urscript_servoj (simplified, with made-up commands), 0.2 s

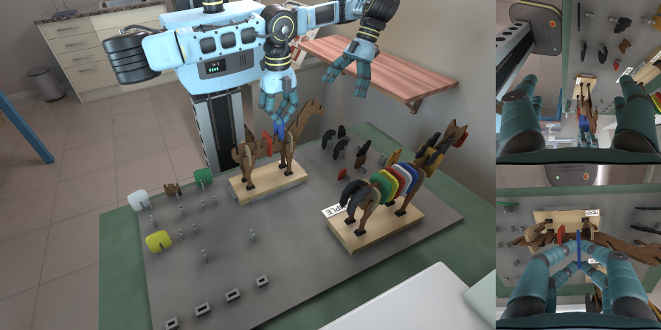R joints 105 12 -88 93 105 -93 -7, 411 33 1047, 1 2 -100, 3 100 2, 0, tips 19 -7 130, 19 8 130, -19 9 130, -19 -6 131. L joints 97 100 -82 127 -62 87 38, 340 304 1035, 6 -42 -91, 99 14 0, 112, tips 19 66 131, 19 -66 131, -19 -66 131, -19 66 131. Torso joints 678. Base. Camera 922 -252 1419, -69 25 -68, 40 91 -7
right: servoj([1.8375, 0.2173, -1.5403, 1.6227, 1.8245, -1.6240, -0.1270])
right: rq_move(255)
right: set_thumb([0.019, -0.007, 0.130])
right: set_index([0.019, 0.008, 0.130])
right: set_middle([-0.019, 0.009, 0.130])
right: set_ring([-0.019, -0.006, 0.131])
left: servoj([1.6972, 1.7392, -1.4397, 2.2230, -1.0867, 1.5183, 0.6675])
left: rq_move(0)
left: set_thumb([0.019, 0.066, 0.131])
left: set_index([0.019, -0.066, 0.131])
left: set_middle([-0.019, -0.066, 0.131])
left: set_ring([-0.019, 0.066, 0.131])
set_torso([0.678])
set_base([0.000, 0.000, 0.0000])

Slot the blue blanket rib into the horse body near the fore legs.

right: servoj([1.8226, 0.2174, -1.5520, 1.6291, 1.8106, -1.6100, -0.1247])
right: set_thumb([0.019, 0.020, 0.112])
right: set_index([0.019, -0.034, 0.093])
right: set_middle([-0.019, -0.033, 0.093])
right: set_ring([-0.019, 0.035, 0.093])
left: servoj([1.6974, 1.7384, -1.4394, 2.2220, -1.0864, 1.5187, 0.6675])
set_base([0.000, 0.000, 0.0001])
